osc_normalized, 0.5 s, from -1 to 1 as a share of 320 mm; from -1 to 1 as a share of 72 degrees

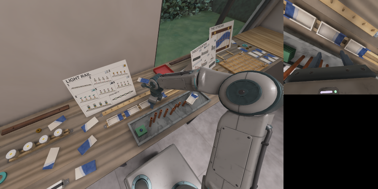R 218 492 95, 0 -1 -100, 83 56 0, 63. Base. Head 60 54. Camera -41 214 718, 29 51 -81, 87 -50 0

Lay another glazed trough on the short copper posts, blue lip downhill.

[-0.341, 0.123, -0.027, 0.004, 0.007, 0.568, -0.14, 0.000, 0.000, 0.000, 0.000, 0.000]
